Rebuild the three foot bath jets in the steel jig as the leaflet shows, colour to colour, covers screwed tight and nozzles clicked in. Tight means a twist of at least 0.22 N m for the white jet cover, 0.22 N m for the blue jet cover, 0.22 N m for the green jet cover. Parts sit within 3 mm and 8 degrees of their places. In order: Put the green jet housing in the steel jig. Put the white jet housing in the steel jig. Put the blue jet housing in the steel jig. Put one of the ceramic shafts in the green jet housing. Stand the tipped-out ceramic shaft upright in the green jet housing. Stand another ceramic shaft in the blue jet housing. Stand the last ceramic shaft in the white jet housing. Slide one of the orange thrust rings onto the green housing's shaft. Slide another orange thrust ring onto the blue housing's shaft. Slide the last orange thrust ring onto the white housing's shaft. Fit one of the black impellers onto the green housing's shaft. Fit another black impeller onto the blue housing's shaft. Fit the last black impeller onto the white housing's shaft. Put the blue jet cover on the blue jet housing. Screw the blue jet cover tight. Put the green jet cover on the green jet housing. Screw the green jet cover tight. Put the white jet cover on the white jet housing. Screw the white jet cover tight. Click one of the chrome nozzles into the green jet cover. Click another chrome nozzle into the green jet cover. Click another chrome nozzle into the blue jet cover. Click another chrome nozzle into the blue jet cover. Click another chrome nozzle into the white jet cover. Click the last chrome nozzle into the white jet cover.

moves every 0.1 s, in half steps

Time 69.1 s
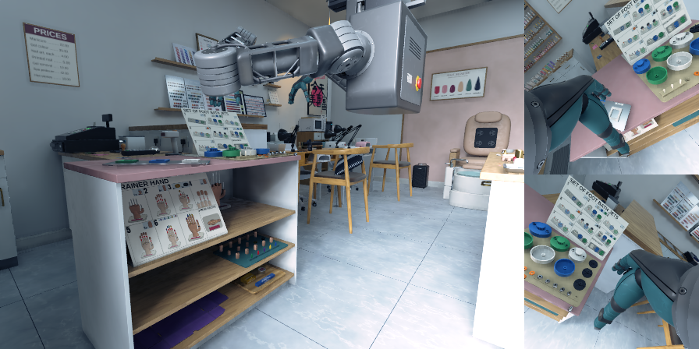C508 R549453631500600500424500564096t515488623i521606624m504606625r487607622e643456613 L467468515500600500576500435096t515512623i521394624m504394625r488393622e474461418

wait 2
Li501500500r500511501
Li502500500m501500500r500542494
Lm502500500r502564467
Li502500500r503552448
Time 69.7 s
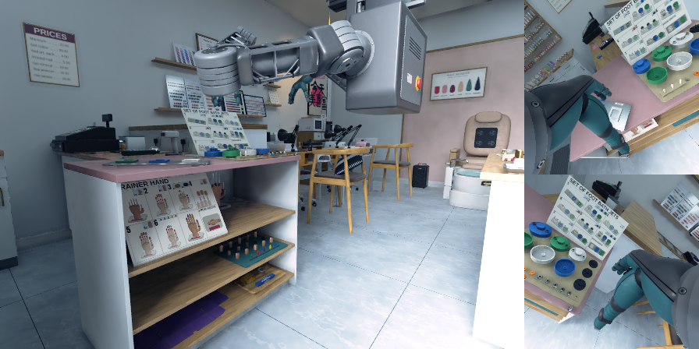C508 R549453631500600500424500565096t515488623i521606624m504606625r487607622e643456613 L467468515500600500576500435096t515512623i523395624m505394625r488436614e474461418

Lr503525455
Lr501503475
Lr500500492
Lr500500496
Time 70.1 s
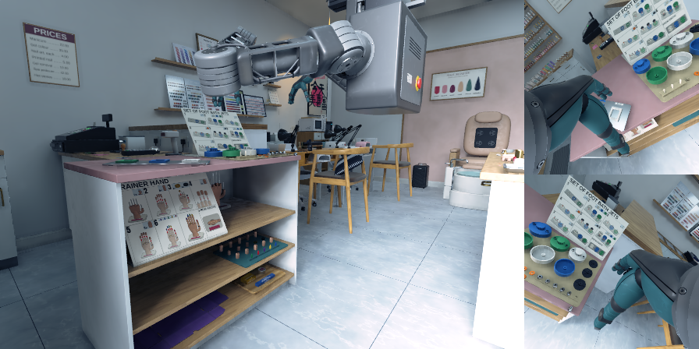C508 R549453631500600500424500565096t515488623i521606624m504606625r487607622e643456613 L467468515500600500576500435096t515512623i524395624m506394625r490460568e474461418

Lr500500498 B505500500
B517500500
B533500500
B546500500
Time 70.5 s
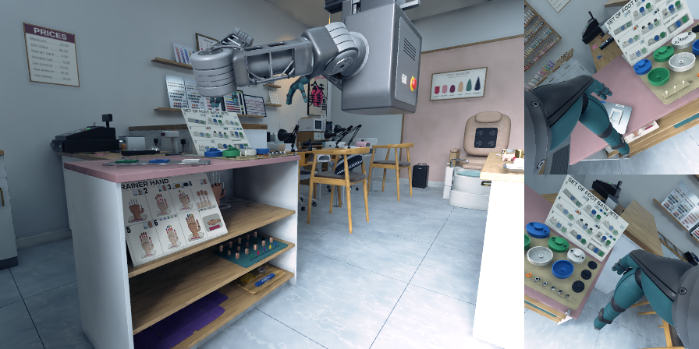C508 R544453635501600500424501565096t515488623i521606624m504606625r487607622e637456618 L462468519500600500576500435096t515512623i524395624m506394625r490460566e468461423

B553500500
B554500500
B548499500
B537499500
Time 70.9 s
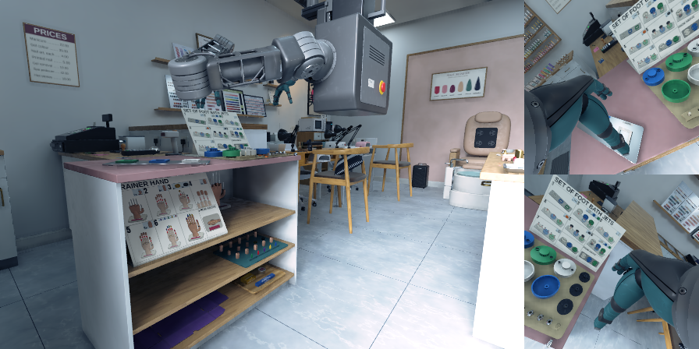C508 R526453650500600500424500565096t515488623i521606624m504606625r487607622e620456633 L444468535500600501576501435096t515512623i524395624m506394625r490460566e451461438

B522500500
hold
hold
hold
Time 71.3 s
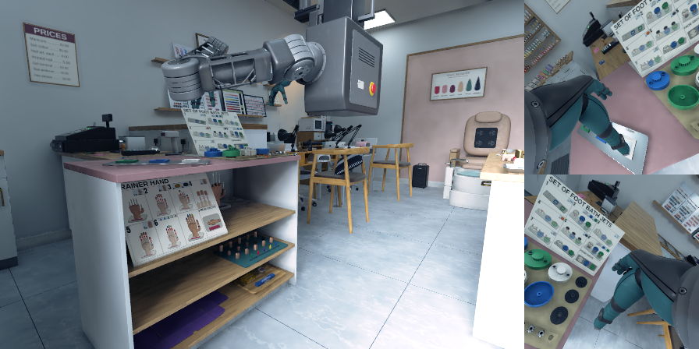C508 R522453654500600500424501564096t515488623i521606624m504606625r487607622e616456636 L440468538500600500576500435096t515512623i524395624m506394625r490460566e447461442

hold
hold
hold
hold
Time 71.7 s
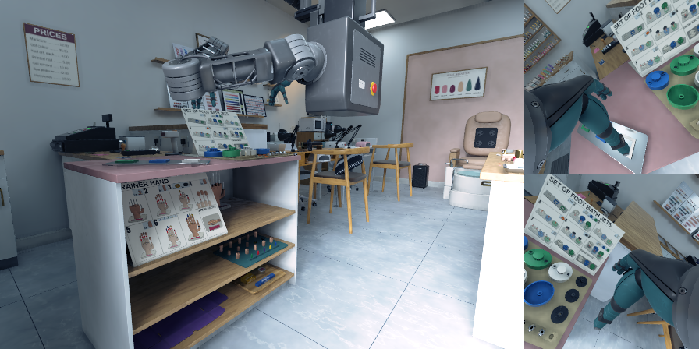C508 R522453654500600500424500565096t515488623i521606624m504606625r487607622e616456636 L440468538500600500576500435096t515512623i524395624m506394625r490460566e447461442

hold
hold
L505508510
L512518522
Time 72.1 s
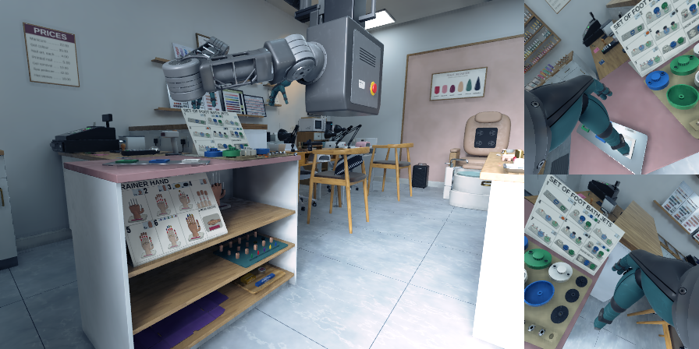C508 R522453654500600500424500565096t515488623i521606624m504606625r487607622e616456636 L440468539500600500576500435096t515512623i524395624m506394625r490460566e447462442

L519526535
L522534546
L528546559
L534554569
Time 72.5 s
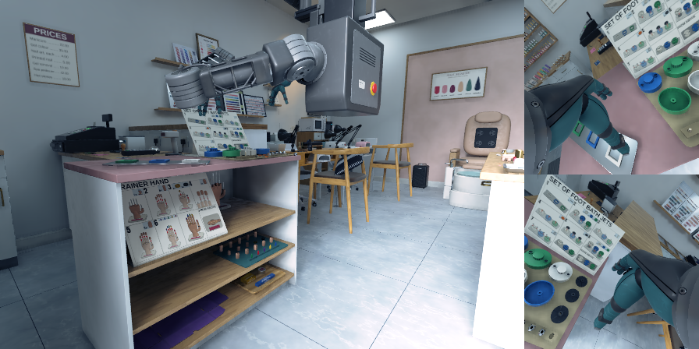C508 R522453654500600500424500565096t515488623i521606624m504606625r487607622e616456636 L445476549500600500576500435096t515512623i524395624m506394625r490460566e446466452

L538558576
L539560579
L539560579
L538562576500500500500
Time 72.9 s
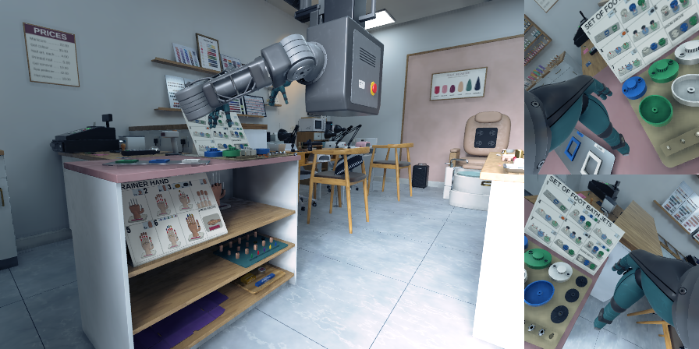C508 R522453654500600500424500565096t515488623i521606624m504606625r487607622e616456636 L454489566500600500576500435096t515512623i524395624m506394625r490460566e448474468

L536560569
L530558559e517518549
L524556547
L517552534
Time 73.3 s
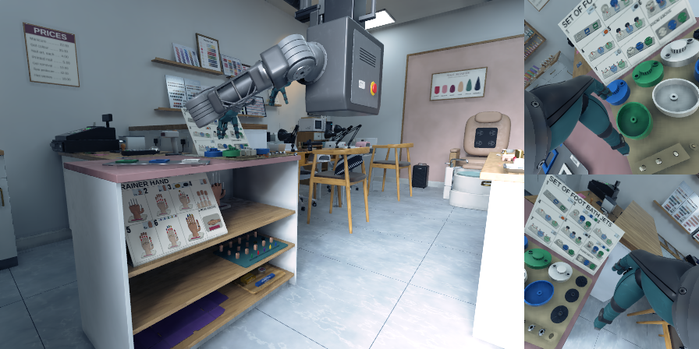C508 R522453654500600500424500565096t515488623i521606624m504606625r487607622e616456636 L460502579500600500576500435096t515512623i524395624m506394625r490460566e452478479

L512546522500502500500
L507538512
L501530502
L500520500
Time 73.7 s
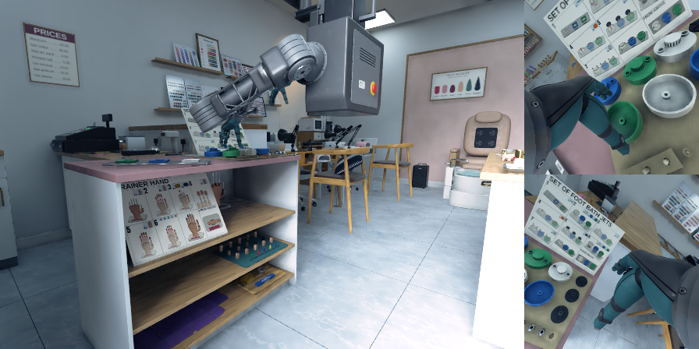C508 R522453654500600500424500565096t515488623i521606624m504606625r487607622e616456636 L462510582500600500576500435096t515512623i524395624m506394625r490460566e455482480

L500510500
hold
L500500500
hold
hold
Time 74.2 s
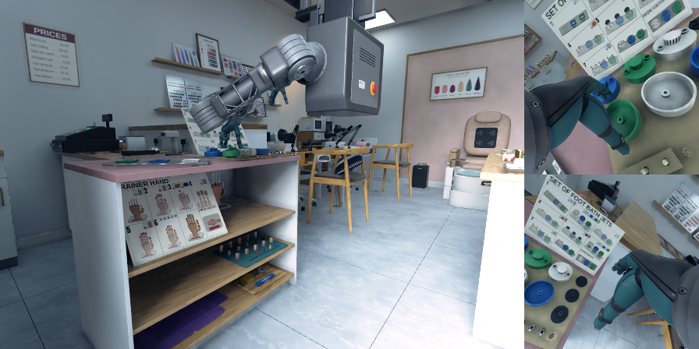C508 R522453654500600500424500565096t515488623i521606624m504606625r487607622e616456636 L462512582500600500576500435096t515512623i524395624m506394625r490460566e455483480

L500510500
L498522499
L499532498
L501536498
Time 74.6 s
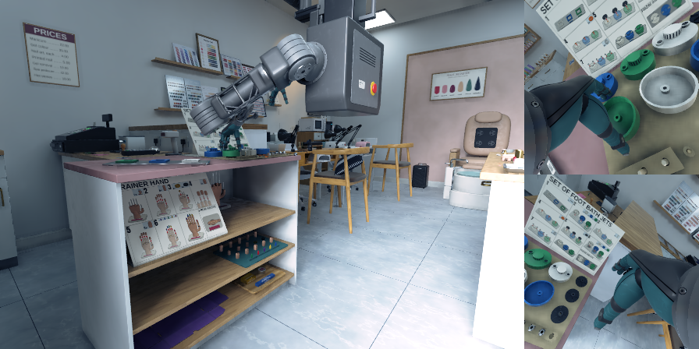C508 R522453654500600500424500565096t515488623i521606624m504606625r487607622e616456636 L462516582500600500576500435096t515512623i524395624m506394625r490460566e456484479

L500528500
L499518502
hold
hold
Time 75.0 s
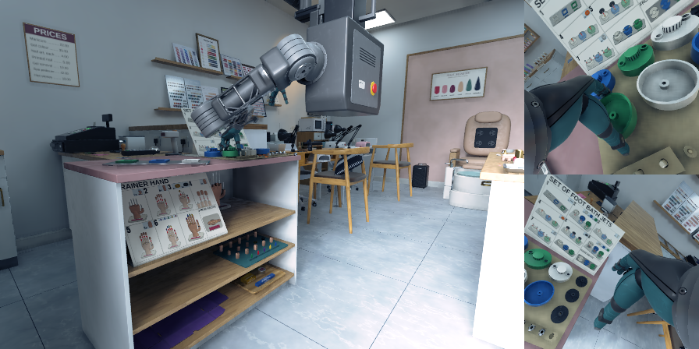C508 R522453654500600500424500565096t515488623i521606624m504606625r487607622e616456636 L462520582500600500576500435096t515512623i524395624m506394625r490460566e456486478

hold
Li500508501m500505500
hold
Li500507501m500505500
Li500505500m500505500
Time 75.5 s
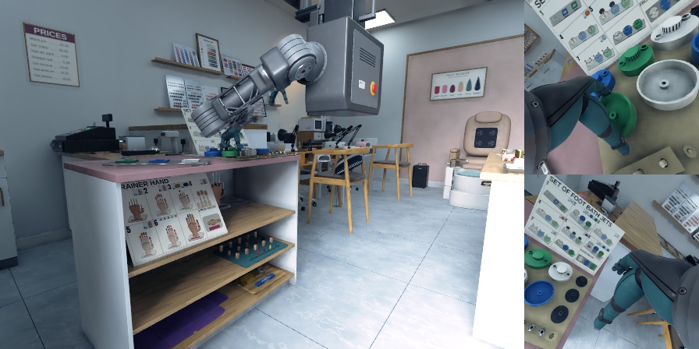C508 R522453654500600500424500565096t515488623i521606624m504606625r487607622e616456636 L462520582500600500576500435096t515512623i524403626m506399625r490460566e456486478

Li500505500m500505500
Lm500505500
Li500498500m500505500
Lm500505500
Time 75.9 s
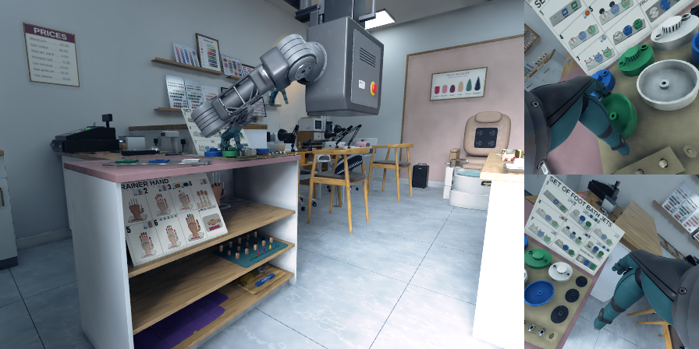C508 R522453654500600500424500565096t515488623i521606624m504606625r487607622e616456636 L462520582500600500576500435093t515513623i524406625m506405625r490460566e456486478

Lm500505500
Lt500498501i500501500m501500500
Lt500490503i500506501m500503500r500500499
Lt500481504i499510501m500507500r500500497
L500502500t500476504i499511501m500512499
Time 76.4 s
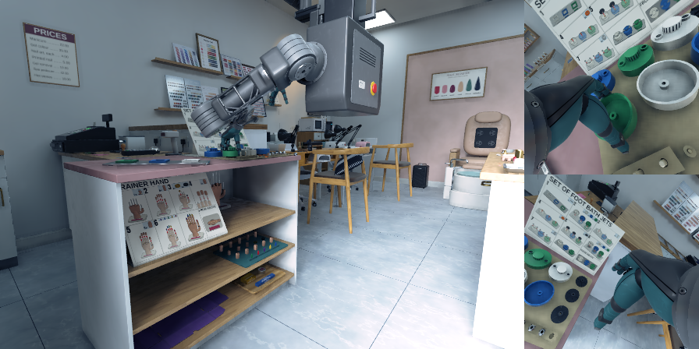C508 R522453654500600500424500565096t515488623i521606624m504606625r487607622e616456636 L462520582500600500576500435088t515508624i524406626m506406625r490460564e456486478

Lt500479504r500500497
Lt500480503i499514500m500515498r500500497
Lm500515499
Lr500500497
hold
Li499512501r500499497
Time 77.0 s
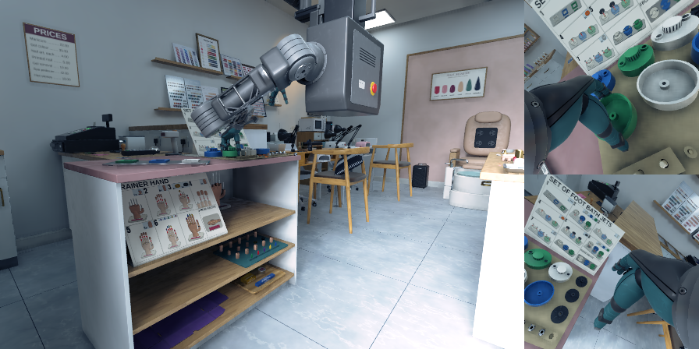C508 R522453654500600500424500565096t515488623i521606624m504606625r487607622e616456636 L462520582500600500576500435086t515508624i524407625m506407625r490460559e456486478

L501494498
L501482498
L500462500r500499498e491482508
L499446502500498500500e488476511
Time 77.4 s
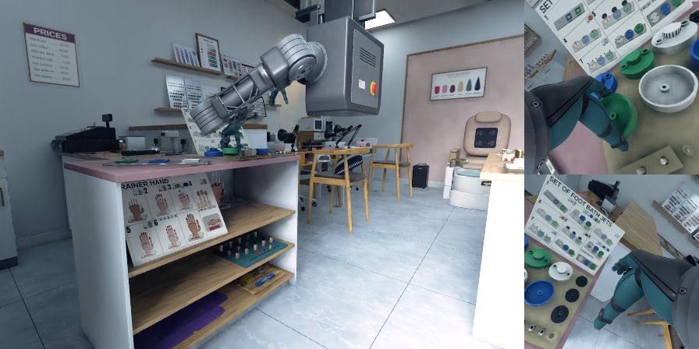C508 R522453654500600500424500564096t515488623i521606624m504606625r487607622e616456636 L462515582500600500576500435086t515507624i524407626m506407625r490458557e456484479

L483440493500496500500
L460444473500492500500r500499499
L436456456500488500500
L420472447500484500500
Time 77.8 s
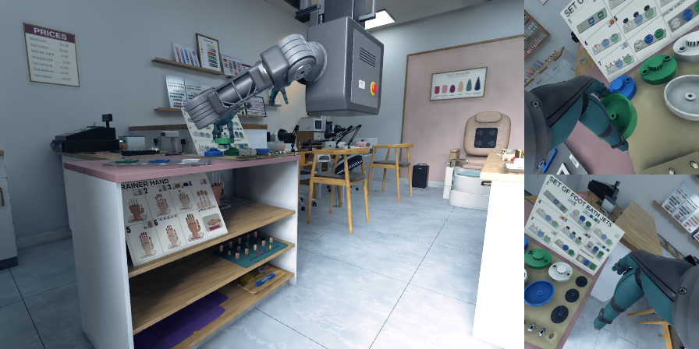C508 R522453654500600500424500564096t515488623i521606624m504606625r487607622e616456636 L452504575500600500580500440086t515507624i524407626m506407625r490457555e452479475

L415486443500482500500
L413492442500480500500e486482443
L413496441498478499500e489482447
L412496440499478502500e493484454
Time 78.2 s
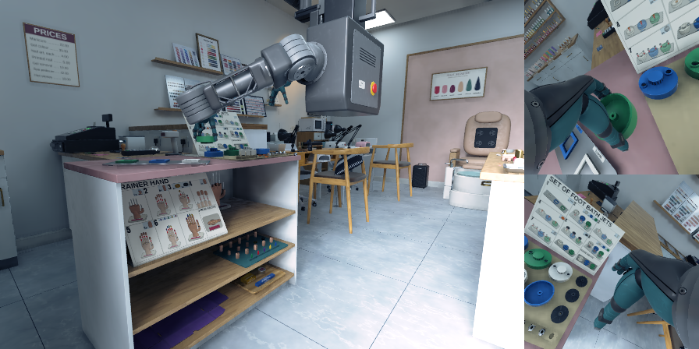C508 R522453654500600500424500564096t515488623i521606624m504606625r487607622e616456636 L433502562500600500589500454086t515507624i524407626m506407625r490457555e449476463

L413498442499476502500e495486455
L413498442500476500500e496486459
L413498441500474500500e498488464
L413498441500474500500e499488468
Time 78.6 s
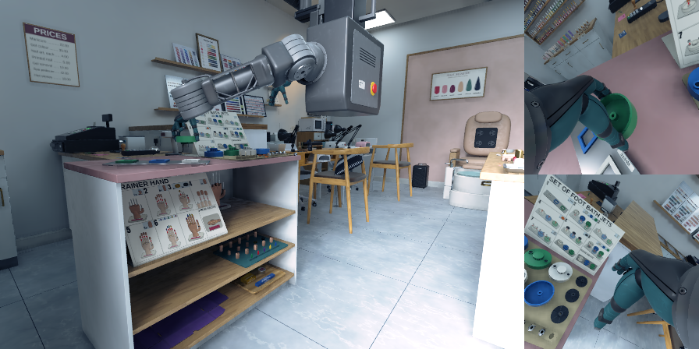C508 R522453654500600500424500564096t515488623i521606624m504606625r487607622e616456636 L413502550500600500596500471086t515507624i524407626m506407625r490457555e448473454

L413496441499476502500e498484472
L413498441499476502500e497482476
L413498442500476500500e497486482
L413496442500476500500
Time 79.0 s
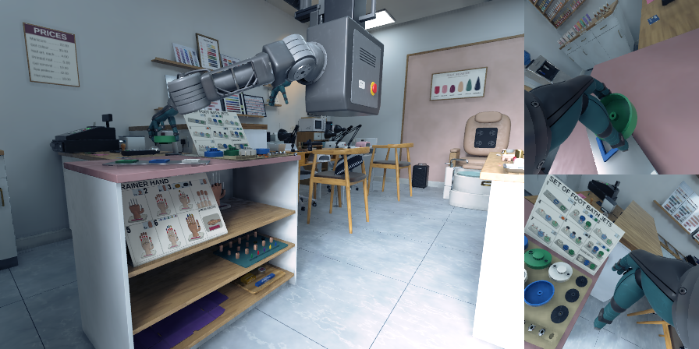C508 R522453654500600500424500565096t515488623i521606624m504606625r487607622e616456636 L394502537500600500599500489086t515507624i524407626m506407625r490457555e448470449

L413496442500478500500t500481503i499513500
L415500441499482502500
L421504445499484502500
L428508449499486502500
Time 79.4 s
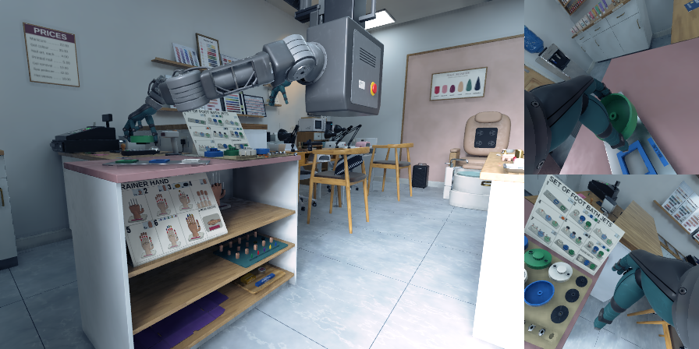C508 R522453654500600500424500565096t515488623i521606624m504606625r487607622e616456636 L376502525500600500600500503086t515508624i524408625m506408625r490457555e447468448

L437514458500488500500
L448520465500492500500
L462526474499494502500
L477532485
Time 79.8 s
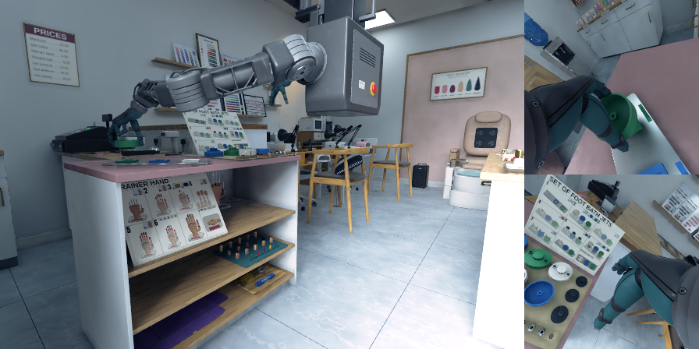C508 R522453654500600500424500565096t515488623i521606624m504606625r487607622e616456636 L366506518500600500600500509086t515508624i524408625m506408625r490457555e447468449

L492532493
L499524498
L500514500
hold
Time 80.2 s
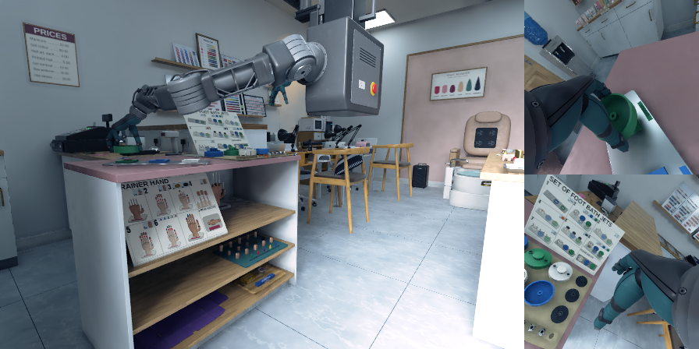C508 R522453654500600500424500565096t515488623i521606624m504606625r487607622e616456636 L365511517500600500600500509086t515508624i524408625m506408625r490457555e448470449

hold
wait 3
L498506499498500499500
L498512501
L499518502499500498500e498498506
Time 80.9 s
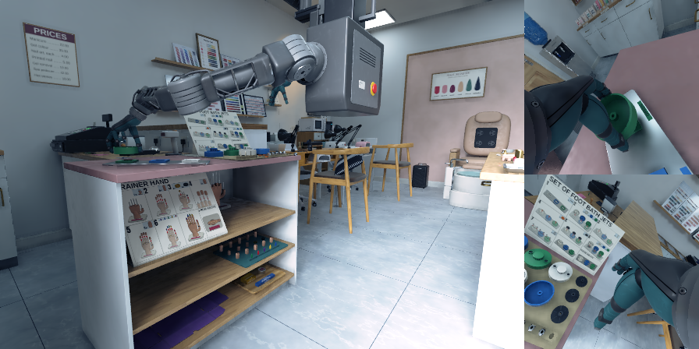C508 R522453654500600500424500565096t515488623i521606624m504606625r487607622e616456636 L365512517500600499600500509086t515508624i524408625m506408625r490457555e448470450

L500520500
L498514499498500499500
L500512500t500482503i499512501
L500510500
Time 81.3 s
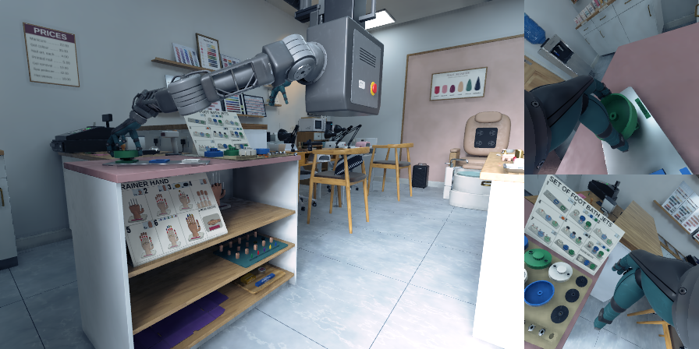C508 R522453654500600500424500565096t515488623i521606624m504606625r487607622e616456636 L365516518501600498600499509086t515508624i524408625m506408625r490457555e448470451

L500508500
L500508500
L500508500
L500508500
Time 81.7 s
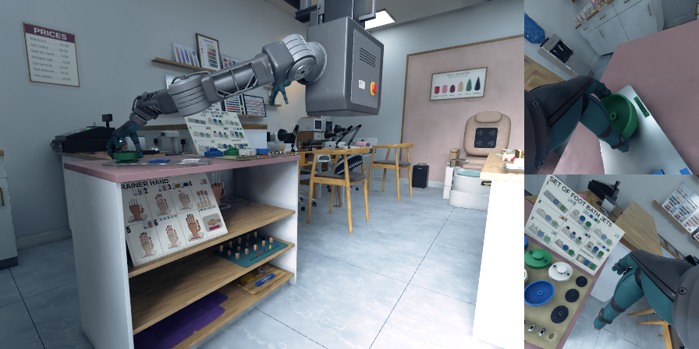C508 R522453654500600500424500565096t515488623i521606624m504606625r487607622e616456636 L364518517501600498600499509086t515508624i524408626m506408625r490457555e448471451

L500508500
hold
hold
hold
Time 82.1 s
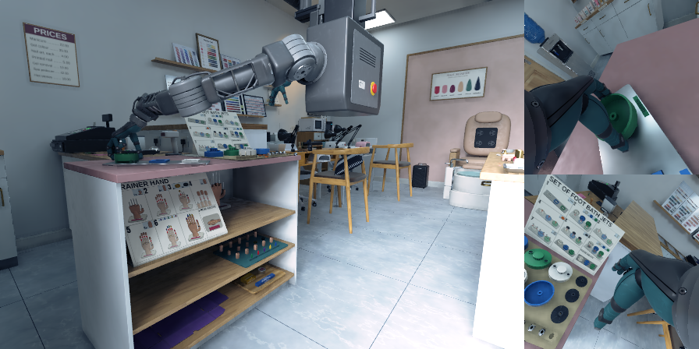C508 R522453654500600500424500565096t515488623i521606624m504606625r487607622e616456636 L364519517501600498600499509086t515508624i524408626m506408625r490457555e448471451

L500502500t500491502i500506500m500506500
Lt500499500i500500501m500501500
Lt500502500i500498500m500498500
Lt500503499i500496500m500496500
Lt500503499i500491499m500486500r500501503
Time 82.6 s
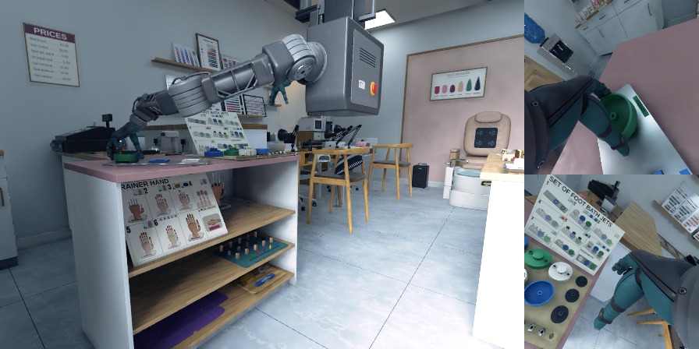C508 R522453654500600500424500565096t515488623i521606624m504606625r487607622e616456636 L364519518501600498600499509094t515513623i524404626m506404626r490457555e448471451

Li499491499m500485500r500502506
Lt501500500m500491499r500502508
Lt500499500i500496499
Lr500501504
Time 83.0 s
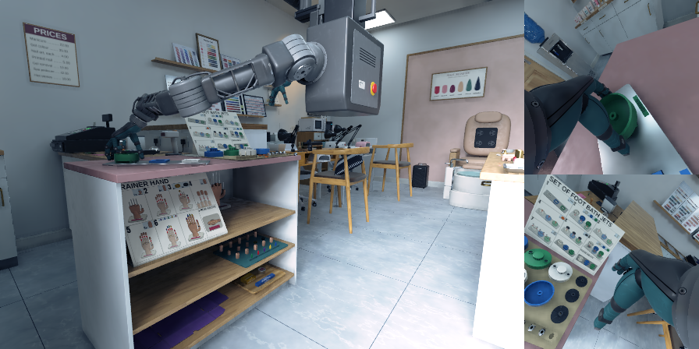C508 R522453654500600500424500565096t515488623i521606624m504606625r487607622e616456636 L364519517501600498600499509096t515512623i524395624m506393625r490459563e448471451

Lm500501500r500500503
Lr500500502
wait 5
L500492500
L500480500
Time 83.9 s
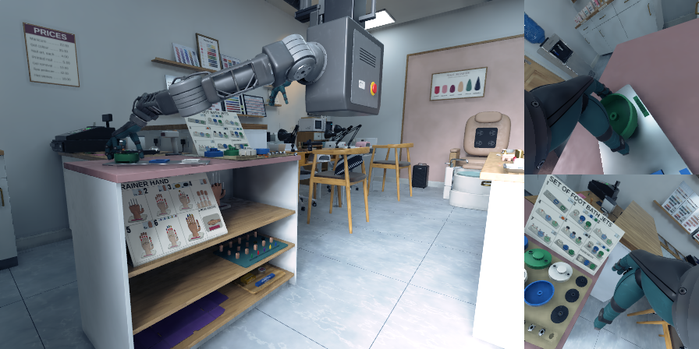C508 R522453654500600500424500565096t515488623i521606624m504606625r487607622e616456636 L365519517501600498600499509096t515512623i524394624m506394625r490460566e448471451

L501462502
L503448503500502500500
L519446514500506500500
L546454535500512500500
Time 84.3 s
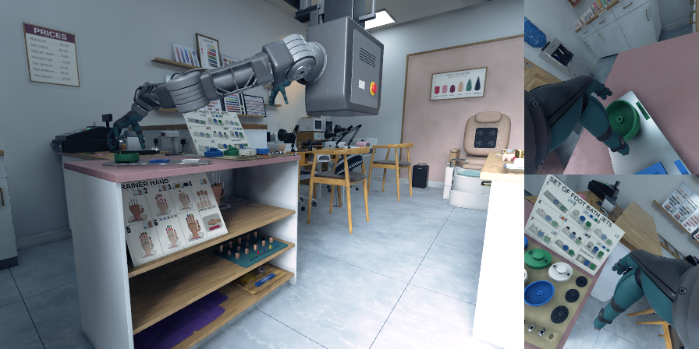C508 R522453654500600500424500564096t515488623i521606624m504606625r487607622e616456636 L368507520500600498600500506096t515512623i524394624m506394625r490460566e447469450

L569468554500518500500
L580480562500520500500e501500496
L583490563501524498500e501500498
L583494563501526498500
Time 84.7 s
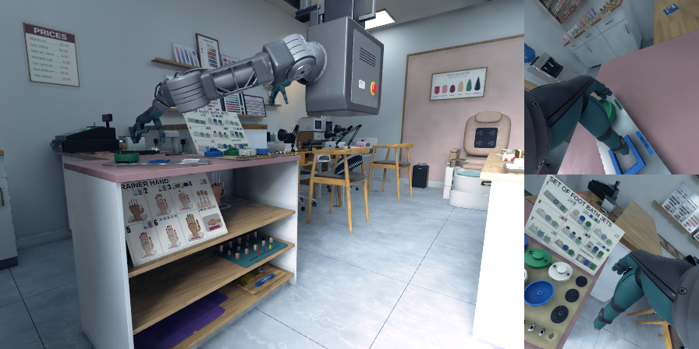C508 R522453654500600500424500565096t515488623i521606624m504606625r487607622e616456636 L385503533500600498599500489096t515512623i524394624m506394625r490460566e448469449

L583498563501528498500
L585500565501530498500
L585498565501532498500
L585498565502532499500
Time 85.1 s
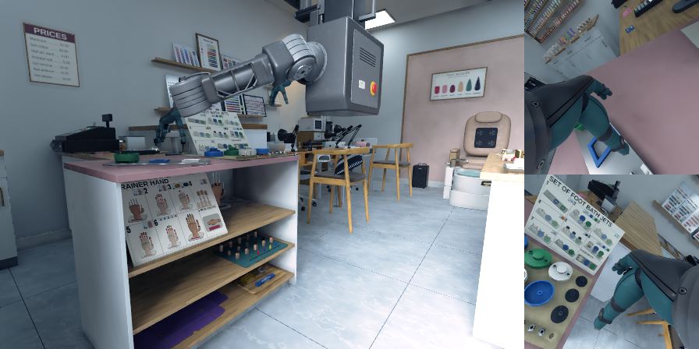C508 R522453654500600500424500565096t515488623i521606624m504606625r487607622e616456636 L404503547500600498594499467096t515512623i524394624m506394625r490460566e448471451

L583498565502532501500e499506523
L585498565500534500500
L585498565501534498500
L585498565501534498500
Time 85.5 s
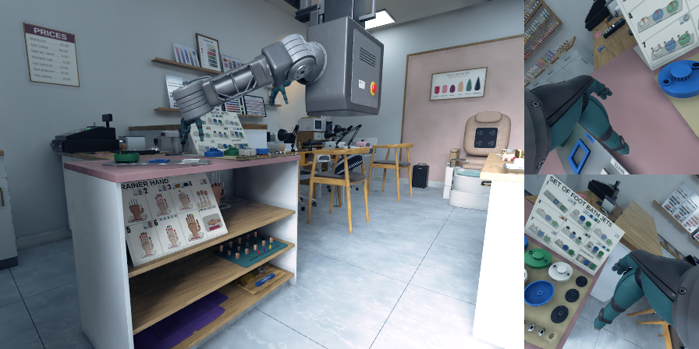C508 R522453654500600500424500565096t515488623i521606624m504606625r487607622e616456636 L423503561500600499583499444096t515512623i524394624m506394625r490460566e448473457

L585498563501534498500
L583498563502534499500
L583498563502534501500e503506545
L585498565500532500500e504502549
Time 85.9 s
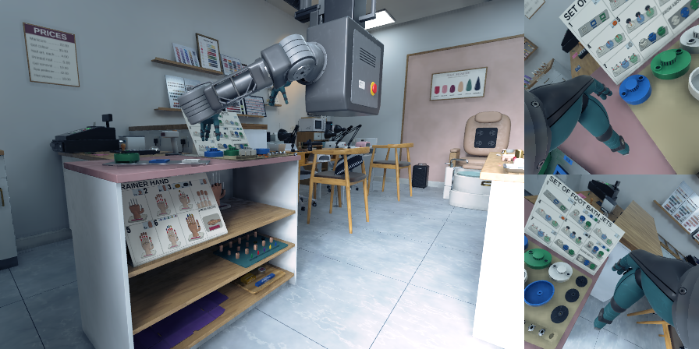C508 R522453654500600500424500565096t515488623i521606624m504606625r487607622e616456636 L441502575499600499566500425096t515512623i524394624m506394625r490460566e449476467

L585498565501530498500
L585498565501530498500
L583500563502528501500
L583500563502526501500
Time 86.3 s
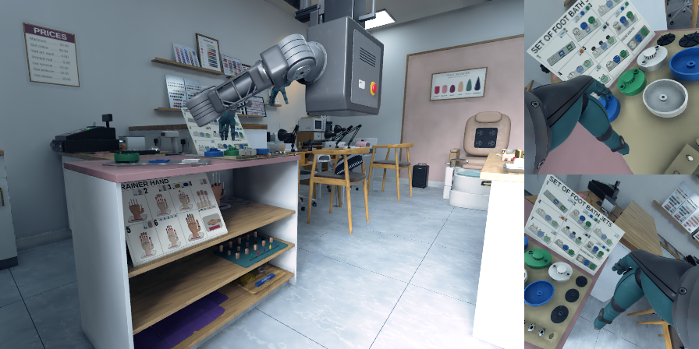C508 R522453654500600500424500565096t515488623i521606624m504606625r487607622e616456636 L460502589499600500548500412096t515512623i524394624m506394625r490460566e452477480

L578504559501522498500
L573506555501518498500
L563512546502514501500e520502546
L553520539502512501500e518502539
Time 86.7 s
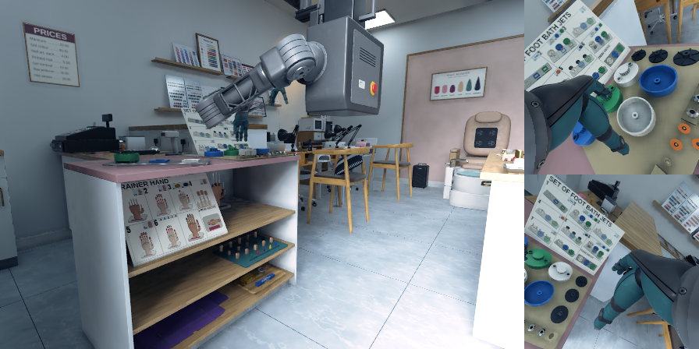C508 R522453654500600500424500565096t515488623i521606624m504606625r487607622e616456636 L475504600500600500536500407096t515512623i524394624m506394625r490460566e457478492

L539526529500508500500
L524530518
L510530507
L504524501
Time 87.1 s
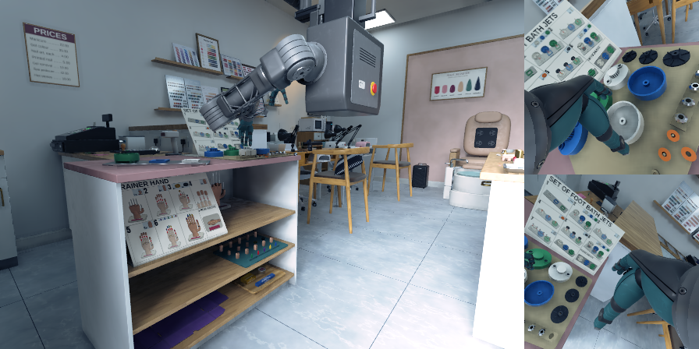C508 R522453654500600500424500565096t515488623i521606624m504606625r487607622e616456636 L480510604500600500533500406096t515512623i524394624m506394625r490460566e460480496

L500514500
hold
hold
L500500500
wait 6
